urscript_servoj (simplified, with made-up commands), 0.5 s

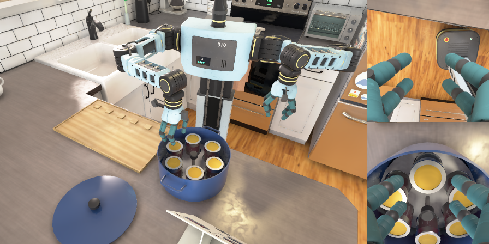R joints 90 20 -84 82 -91 95 74, 508 -48 164, 1 0 -100, -98 22 -1, 55, tips 19 -35 131, 19 35 131, -19 36 131, -19 -36 131. L joints 115 86 -96 134 -76 102 -43, 329 300 219, 0 0 -100, -5 -100 0, 38, tips 18 27 131, 19 -27 131, -19 -27 131, -19 27 131. Torso joints 781. Base. Camera 1111 176 754, -74 -23 -64, -30 95 1
right: servoj([1.5692, 0.3487, -1.4724, 1.4329, -1.5919, 1.6628, 1.2999])
right: rq_move(130)
right: set_thumb([0.019, -0.035, 0.131])
right: set_index([0.019, 0.035, 0.131])
right: set_middle([-0.019, 0.036, 0.131])
right: set_ring([-0.019, -0.036, 0.131])
left: servoj([2.0077, 1.4988, -1.6832, 2.3475, -1.3217, 1.7759, -0.7530])
left: rq_move(168)
left: set_thumb([0.018, 0.027, 0.131])
left: set_index([0.019, -0.027, 0.131])
left: set_middle([-0.019, -0.027, 0.131])
left: set_ring([-0.019, 0.027, 0.131])
set_torso([0.781])
set_base([0.000, 0.000, 0.0000])

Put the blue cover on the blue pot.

right: servoj([1.5729, 0.3456, -1.4709, 1.4309, -1.5896, 1.6685, 1.3010])
right: rq_move(128)
left: servoj([2.0083, 1.5021, -1.6826, 2.3492, -1.3215, 1.7765, -0.7543])
left: rq_move(169)
left: set_index([0.019, -0.028, 0.131])
set_base([-0.001, -0.001, 0.0145])
